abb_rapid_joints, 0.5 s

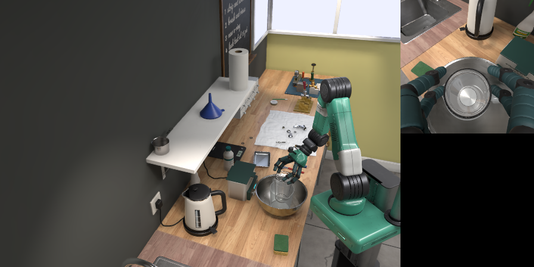R joints 106 30 140 69 50 -78, 157 -313 236, 73 -4 -68, -6 -100 0, 65, tips 18 -41 147, 18 41 146, -18 46 147, -18 -46 147. Torso joints 992. Camera 997 781 1390, -30 -78 -55, -91 40 -6
MoveAbsJ [106.0,30.3,140.4,69.4,49.7,-78.0], vmax, fine, tool0;
g_MoveTo 65.1;
Set_thumb [18.5,-40.6,146.5];
Set_index [18.4,40.5,146.3];
Set_middle [-18.4,45.8,146.5];
Set_ring [-18.4,-45.7,146.5];
Set_torso [991.6];

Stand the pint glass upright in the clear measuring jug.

MoveAbsJ [106.0,40.4,140.7,78.6,46.6,-91.6], vmax, fine, tool0;
g_MoveTo 65.5;
Set_thumb [18.5,-41.1,147.2];
Set_index [18.4,40.1,146.8];
Set_middle [-18.4,2.3,135.5];
Set_ring [-18.4,-2.3,135.5];
